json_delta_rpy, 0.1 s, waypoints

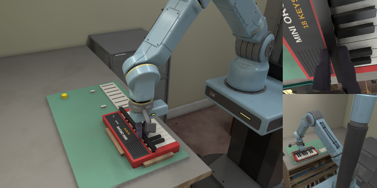R 601 114 58, 0 1 -100, -100 -2 0, 11. Base. Camera 855 626 514, -39 -78 -49, -90 44 0

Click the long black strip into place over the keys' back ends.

{"arm": {"position": {"x": 0.0, "y": 0.0, "z": -4.0}, "rotation": {"roll": -0.4, "pitch": 0.3, "yaw": -0.4}, "grip": 0.00}, "base": {"forward": 0.0, "left": -0.4, "turn_left": 0.0}}
